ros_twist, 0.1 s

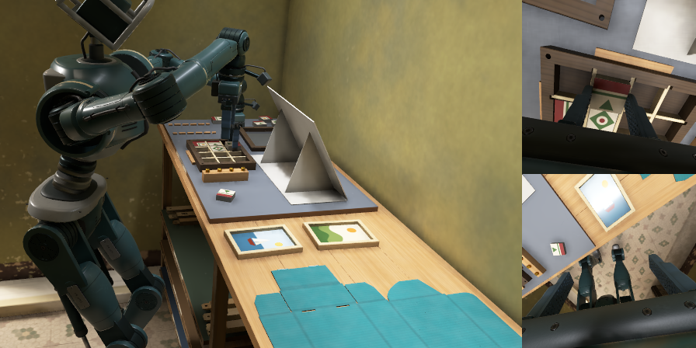R 398 -124 1175, 0 0 -100, 0 -100 0, 110. L 369 467 927, 0 0 -100, 35 -94 0, 47. Base. Camera 508 -1411 1590, -1 92 -38, 100 5 8

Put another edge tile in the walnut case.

right_twist: {linear: {x: 0.000, y: 0.000, z: 0.000}, angular: {x: 0.00, y: 0.00, z: 0.00}}
right_gripper: {position: 0.110}
left_twist: {linear: {x: 0.001, y: -0.001, z: -0.028}, angular: {x: 0.00, y: 0.00, z: 0.00}}
left_gripper: {position: 0.038}
cmd_vel: {linear: {x: 0.000, y: 0.000}, angular: {z: 0.00}}
